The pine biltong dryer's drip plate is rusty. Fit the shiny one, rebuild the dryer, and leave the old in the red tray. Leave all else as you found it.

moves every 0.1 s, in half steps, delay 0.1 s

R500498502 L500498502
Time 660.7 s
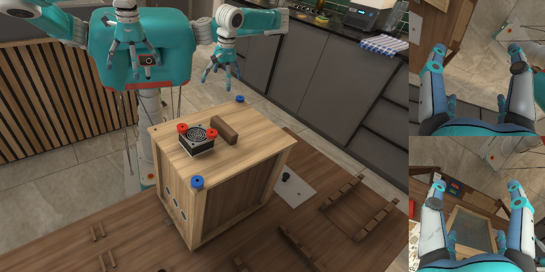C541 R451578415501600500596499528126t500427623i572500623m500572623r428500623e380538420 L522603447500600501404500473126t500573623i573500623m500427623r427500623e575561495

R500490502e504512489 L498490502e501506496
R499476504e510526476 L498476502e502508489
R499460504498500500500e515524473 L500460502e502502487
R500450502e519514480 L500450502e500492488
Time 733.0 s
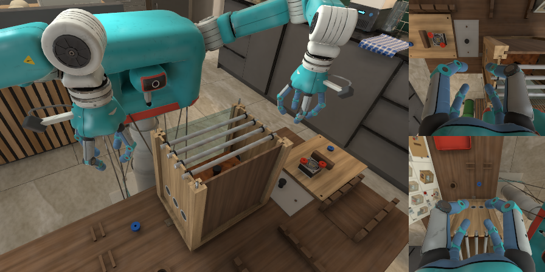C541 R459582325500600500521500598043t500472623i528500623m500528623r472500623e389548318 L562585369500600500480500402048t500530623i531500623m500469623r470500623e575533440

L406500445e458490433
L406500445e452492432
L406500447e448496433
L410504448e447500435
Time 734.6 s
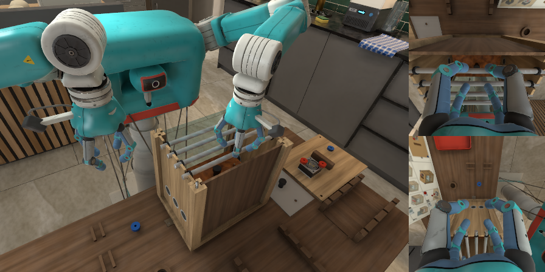C541 R459582325500600500521500598043t500472623i528500623m500528623r472500623e389548318 L524596346500600500480500402040t500526623i527500623m500473623r472500623e556536411

L498518502r504500500
Lt500496499i494500498m500506498r505500499
Lt500487495i481500492m500519492r518500493
Lt500500501i500500501m500500501r501500500
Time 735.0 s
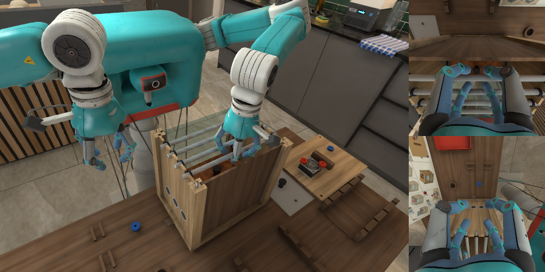C541 R459582325500600500521500598043t500472623i528500623m500528623r472500623e389548318 L524600346500600500480500402029t500522623i521500622m500479622r477500622e557538411

Lt500504501i505500502m500495502r497500502
Li509500504m500490504r492500504
Li505500501m500495501
Li502500500m500499500r499500500
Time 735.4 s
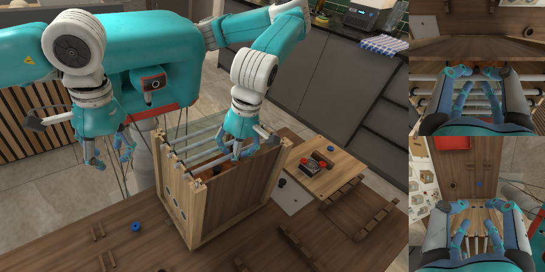C541 R459582325500600500521500598043t500472623i528500623m500528623r472500623e389548318 L524600346500600500480500402030t500522623i521500623m500479623r479500623e557538411

Li499500500m500501500r501500500
Lt500496501i495500500m500505500r506500500
Lr505500500
Lt500495500i495500500m500505500r506500500
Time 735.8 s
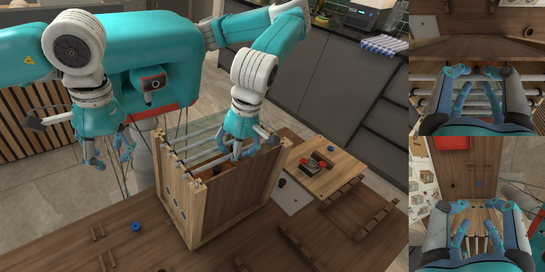C541 R459582325500600500521500598043t500472623i528500623m500528623r472500623e389548318 L524600346500600500480500402031t500522623i522500623m500478623r479500623e557538411

Lt500494500i495500500m500505500r505500500
Lt500496498i496500498m500504498r505500498
Lt500492496i488500494m500512494r512500494
Lt500487493i481500489m500519489r520500488
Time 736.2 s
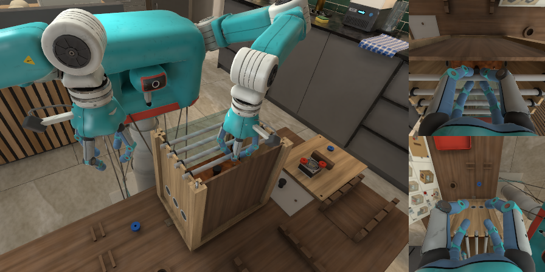C541 R459582325500600500521500598043t500472623i528500623m500528623r472500623e389548318 L524600346500600500480500402018t500516623i516500623m500484623r485500623e557538411

Lt500485492i479500487m500520488r522500486
L500488500r520500488
L500474500t500488493
L498464500
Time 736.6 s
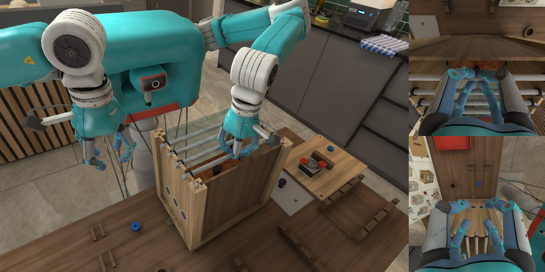C541 R459583325500600500521500598043t500472623i528500623m500528623r472500623e389548318 L524598346500600500480500402012t500513621i513500621m500487621r487500622e556537411

L498464502
L500474502
hold
hold
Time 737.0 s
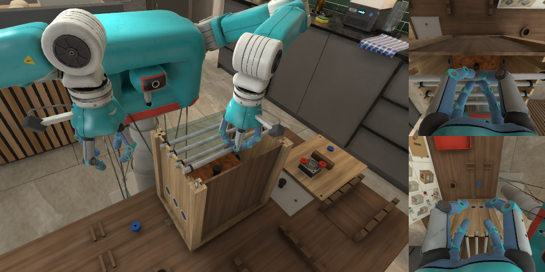C541 R459582325500600500521500598043t500472623i528500623m500528623r472500623e389548318 L524593346500600500480500402011t500512621i513500621m500487621r487500622e556535412

L498496502
hold
Lt500490494r520500486
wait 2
L503478506
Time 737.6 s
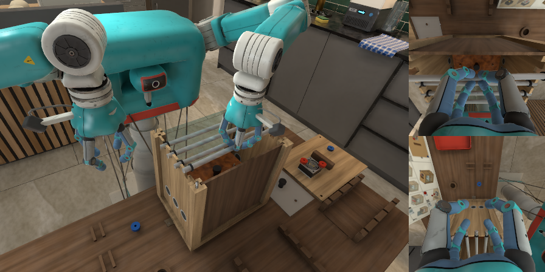C541 R459582325500600500521500598043t500472623i528500623m500528623r472500623e389548318 L524593346500600500480500402011t500512621i514500621m500487621r487500622e556535412

L513460514
L539462533
L564478555500500502500
L578490566e557492574
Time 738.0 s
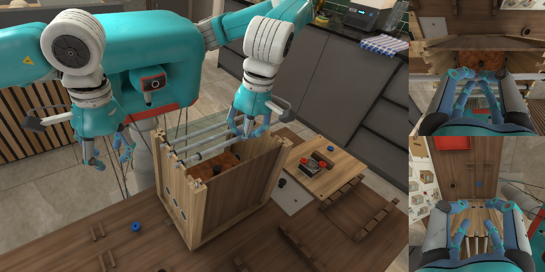C541 R459582325500600500521500598043t500472623i528500623m500528623r472500623e389548318 L532586353500600500480500402011t500512620i513500621m500487621r487500622e562532419

L581496570498500500500
L581496570
L583498569
L582498567
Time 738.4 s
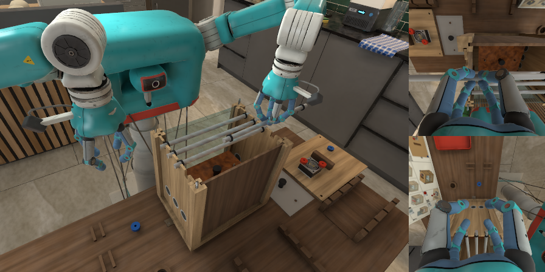C541 R459582325500600500521500598043t500472623i528500623m500528623r472500623e389548318 L548586365499600499480499402011t500512620i513500621m500487621r487500622e571532433

L580496568500500502500
L581496570
L583496569e519508578
L582496567e515508575
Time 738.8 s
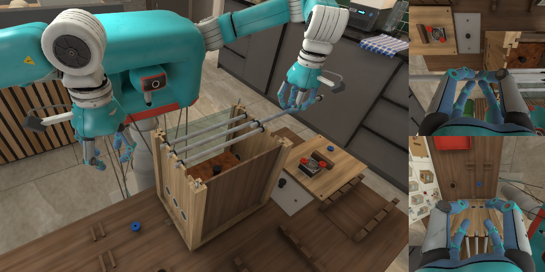C541 R459582325500600500521500598043t500472623i528500623m500528623r472500623e389548318 L567586380498600499480499402011t500512620i513500621m500487621r487500622e579535450

L580496568e512512571
L581498570500500500500t500491495i480499488r521499486e509516568
L581498570e504514564
L580496568
